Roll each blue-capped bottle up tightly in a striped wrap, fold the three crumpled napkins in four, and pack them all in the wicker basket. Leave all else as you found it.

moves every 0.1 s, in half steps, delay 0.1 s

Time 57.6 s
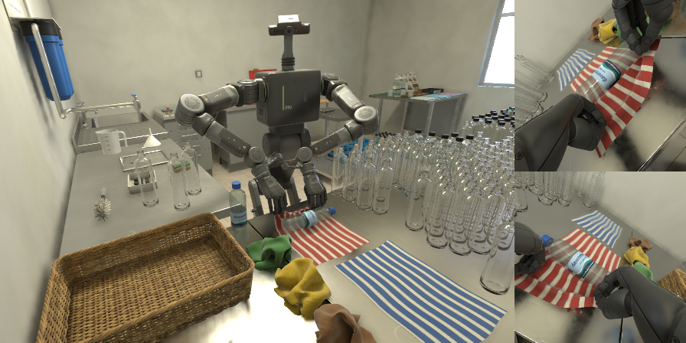C522 R516634480512599506552499415000t517551619i521557625m504556624r487553621l472555610e434541510 L551647503501600498475503597000t516450617i521444623m504443623r488441621l473440609e615565542

L504500497t502492497m500503500r500503500
Lt503491496i499512496m500503499r500503500l500503500
Lt503492497i499511496m500503499r500503500
Ll500502500
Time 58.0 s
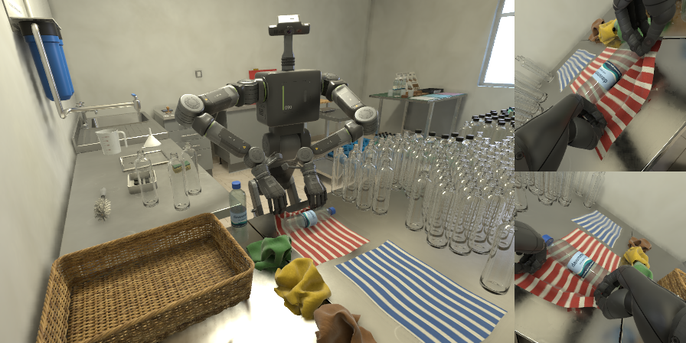C522 R516634480512599506552499415000t517551619i521557625m504556624r487553621l472555610e434541510 L551647502501600497475503597000t515450618i521445624m504445623r488445621l473443609e615565542

L502502500t503489495i500512495m501503499
Lr500501500l500501500
Li499513495m500503499l500501500
Lt503489495
Lm500504499
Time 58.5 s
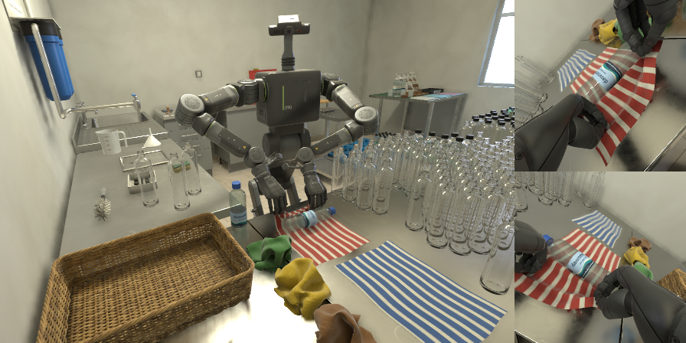C522 R516634480512599506552499415000t517551619i521557625m504556624r487553621l472555610e434541510 L551647502501600497475503597000t515449619i522445624m504446623r488447621l472445609e615565542

Lt500509506i500502501m500501502r500505500l500505500
Lm500501502
Lt501506504i500503500m500503501l500504500
L502504502t501499501i500505499m500505500r500502500
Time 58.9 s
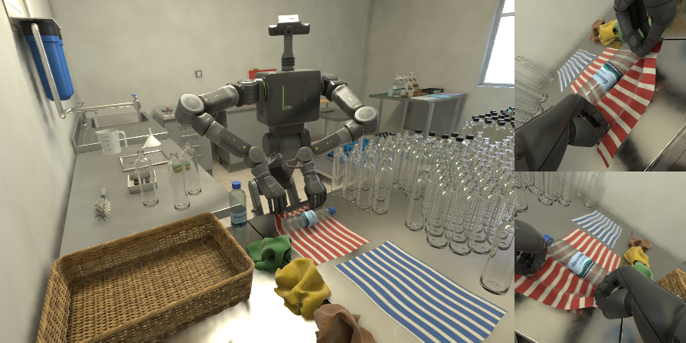C522 R516634480512599506552499415000t517551619i521557625m504556624r487553621l472555610e434541510 L551646502501600497475503597000t514457624i521446625m504447625r488452622l472450609e615565542

L503498504t501507500i500496500m500495500r500493500l500490500
L503490504t501508500m500493500l500491500
L502476502t501509500m500493500r500493500
L500458502t500508500i500494500m500493500r500492500l500493500
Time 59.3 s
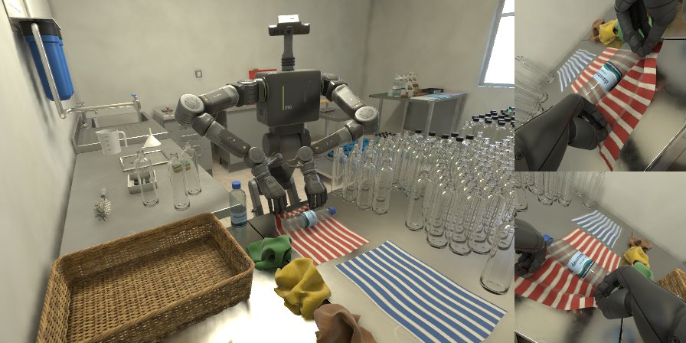C522 R516634480512599506552499415000t517551619i521557625m504556624r487553621l472555610e434541510 L551645502501600498475502597004t515463624i521444625m504443625r488446621l472442609e616565542

L504448499t500505500m500496500r500492500
L511444492498502502500t500508500i500491500m500492500r500492500l500492500
L517448484497504505500t500503500i500495500m500496500r500494500
L523458481495504505500t500507500i500492500m500492500r500491500l500491500
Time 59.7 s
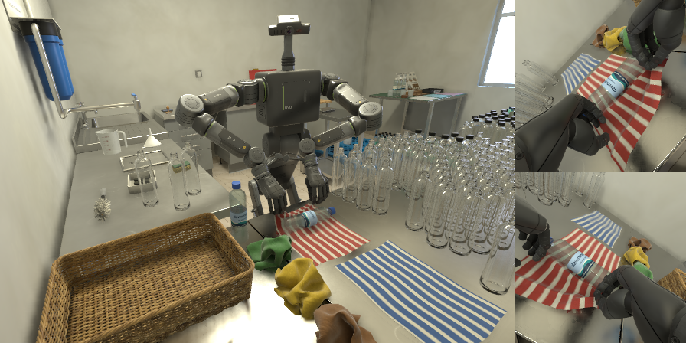C522 R516634480512599506552499415000t517551619i521557625m504556624r487553621l472555610e434541510 L553636501500600497475503597020t515471624i521436625m504435625r488437621l472434609e619560541

L525468481495504505500t500503500i500497500m500497500r500495500l500495500
L521476482497504505500t500508500i500492500m500493500r500492500l500492500
L514484489
L505492497498500502500
